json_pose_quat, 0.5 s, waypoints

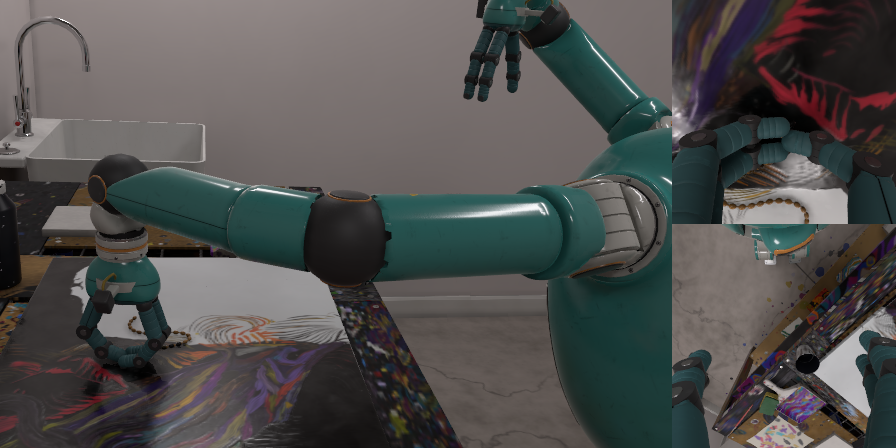R 304 -2 1232, 0 0 -100, 0 100 0, 126, tips 0 -75 146, 12 74 147, -12 74 147. L 524 555 894, -1 1 -100, 86 51 0, 0, tips 0 7 131, 12 -4 132, -12 -4 132. Camera -123 1069 1369, 52 -79 -32, -82 -57 7
{"right": {"position": [0.304, -0.002, 1.232], "rotation": [0.001, 0.000, 1.000, 0.001], "gripper": 0.126, "thumb": [0.000, -0.075, 0.146], "index": [0.012, 0.074, 0.147], "middle": [-0.012, 0.074, 0.147]}, "left": {"position": [0.524, 0.555, 0.894], "rotation": [0.005, -0.497, -0.868, -0.002], "gripper": 0.000, "thumb": [0.000, 0.007, 0.131], "index": [0.012, -0.004, 0.132], "middle": [-0.012, -0.004, 0.132]}}

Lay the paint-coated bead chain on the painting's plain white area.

{"left": {"position": [0.525, 0.547, 0.900], "rotation": [0.006, -0.497, -0.868, -0.002], "thumb": [0.000, 0.002, 0.127], "index": [0.012, 0.001, 0.129], "middle": [-0.012, 0.000, 0.129]}}
